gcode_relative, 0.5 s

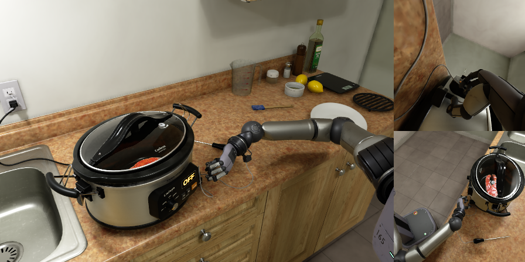R 486 -316 983, 88 0 -47, 4 99 10, 15, tips 14 20 90, 14 59 91, 5 36 62, -9 34 55. Camera 539 401 1597, -3 -84 -54, -100 3 1

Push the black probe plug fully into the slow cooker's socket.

G91 G1 X-47.0 Y1.5 Z34.2
M100 (middle) 0.0 -0.5 0.9
